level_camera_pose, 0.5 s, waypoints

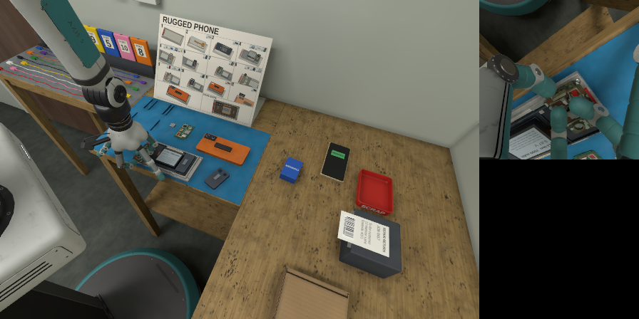R -289 582 449, 0 100 0, 37 0 93, 21, tips 0 -18 133, 111 -36 131, 11 15 133, -11 15 133, -109 -35 133. Base. Camera 604, 3 79 62, 100 -4 0
R428646362500600500537500593021t500500500i500500500m500500500r500500500l500500500 B500500500

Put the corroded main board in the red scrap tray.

R428641363500600500519500598021i502500498l497499497
